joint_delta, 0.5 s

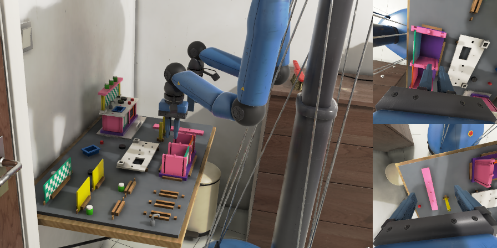R joints 10 -17 119 0 -102 -10, 327 -259 916, 0 0 -100, 0 100 0, 94. L joints -36 -4 104 0 -100 -53, 349 20 899, 0 0 -100, 100 2 0, 18. Torso joints 801. Base. Camera 76 1354 1536, 15 -90 -40, -98 -20 7

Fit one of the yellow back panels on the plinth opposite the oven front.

R499500500500500501500 L698565422497514302500
